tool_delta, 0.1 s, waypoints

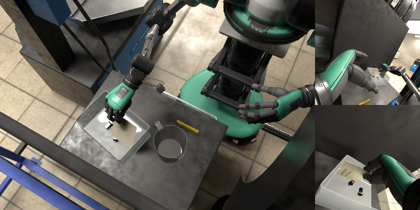R -165 926 342, -22 92 -32, -61 -39 -69, 0, tips 16 42 125, 26 51 125, 5 54 125, -11 45 120, -27 51 109. L 251 729 333, -84 39 37, 51 36 78, 96, tips 15 12 123, 21 -106 124, 4 -106 125, -13 -107 122, -28 -104 102. Camera 1826, -2 92 39, 100 3 0

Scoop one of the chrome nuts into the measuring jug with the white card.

R500500501506500500500t502527488i495487494m500490495r500498499l500501500 L500500500
